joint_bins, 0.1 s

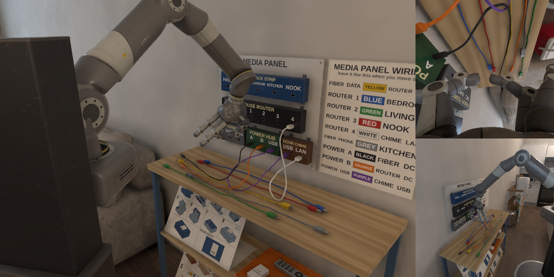R joints 23 47 -10 86 -128 -57 11, 671 -236 153, 24 26 -94, -64 76 5, 17, tips 0 -21 157, 30 125 157, 0 19 160, -30 125 156. Torso joints 808. Base. Camera -561 -465 582, 92 23 -33, 23 -97 -3

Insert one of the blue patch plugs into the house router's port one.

126 133 131 122 126 124 121 28 128 128 128 128 128 128 128 128 128 128 128 128 128 128 128 128
